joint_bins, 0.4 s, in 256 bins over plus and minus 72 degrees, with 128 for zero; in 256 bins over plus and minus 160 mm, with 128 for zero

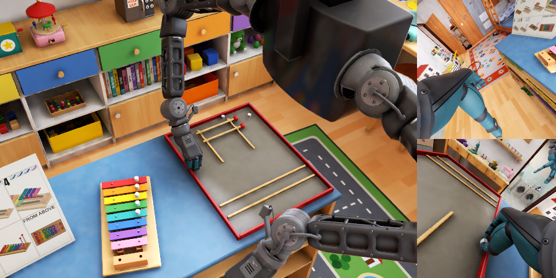R joints 38 68 -100 107 103 -20 -82, 246 -228 26, 1 3 -100, -1 100 3, 2, tips 15 33 124, 16 57 125, 6 44 72, -10 40 64. L joints 33 83 -62 130 30 -52 67, 429 319 239, 0 0 -100, -100 0 0, 96, tips 15 12 123, 21 -106 124, 4 -106 125, -13 -107 122. Torso joints 509. Camera 716 664 1171, -36 -61 -71, -86 50 1

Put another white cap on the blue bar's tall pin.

139 124 133 130 119 117 147 0 128 129 128 128 127 128 128 128 125 128 128 125 128 128 128 128 128 128 128 255 128 128 128 128 128 128 128 128 128 128 128 128 128
